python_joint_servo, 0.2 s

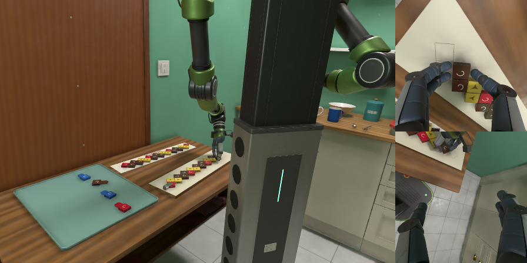R joints -8 -56 141 19 -85 30, 203 -179 244, 56 0 -83, 72 -49 48, 126, tips 0 -75 146, 12 74 147, -12 74 147. L joints -34 16 52 17 -104 25, 374 -19 33, 0 0 -100, -99 14 0, 36, tips 0 27 145, 12 -26 146, -12 -26 146. Torso joints 828. Base. Camera -774 474 570, 90 -30 -31, -30 -95 5
right.servo_j([-0.138, -0.976, 2.468, 0.329, -1.488, 0.526])
right.gripper.move(0.126)
right.move_thumb(0.000, -0.075, 0.146)
right.move_index(0.012, 0.074, 0.147)
right.move_middle(-0.012, 0.074, 0.147)
left.servo_j([-0.600, 0.277, 0.907, 0.301, -1.821, 0.438])
left.gripper.move(0.036)
left.move_thumb(0.000, 0.027, 0.145)
left.move_index(0.012, -0.026, 0.146)
left.move_middle(-0.012, -0.026, 0.146)
torso.move(0.828)
base.move(0.000, 0.000, 0.000)

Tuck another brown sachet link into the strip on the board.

left.servo_j([-0.601, 0.271, 0.932, 0.303, -1.839, 0.444])
left.gripper.move(0.037)
left.move_index(0.012, -0.028, 0.146)
left.move_middle(-0.012, -0.028, 0.146)
